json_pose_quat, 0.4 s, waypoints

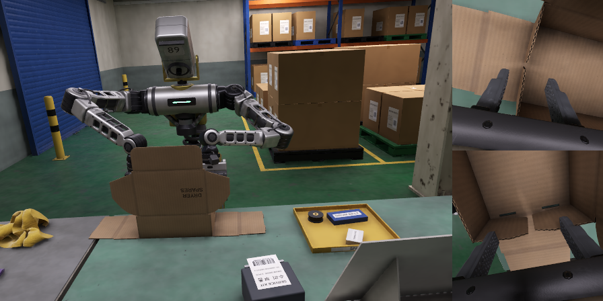R 447 -118 92, 1 1 -100, 100 1 1, 84. L 440 119 93, 31 -1 -95, -2 -100 0, 50. Base. Camera 1467 186 587, -95 -1 -30, 1 100 -5
{"right": {"position": [0.447, -0.118, 0.092], "rotation": [0.001, 0.705, 0.710, 0.005], "gripper": 0.084}, "left": {"position": [0.440, 0.119, 0.093], "rotation": [0.003, 0.988, -0.011, 0.156], "gripper": 0.050}, "base": [0.000, 0.000, 0.000]}

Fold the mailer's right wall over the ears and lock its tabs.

{"right": {"position": [0.445, -0.119, 0.080], "rotation": [-0.001, 0.704, 0.710, 0.002]}, "left": {"position": [0.461, 0.120, 0.036], "rotation": [0.002, 0.988, -0.017, 0.156]}}
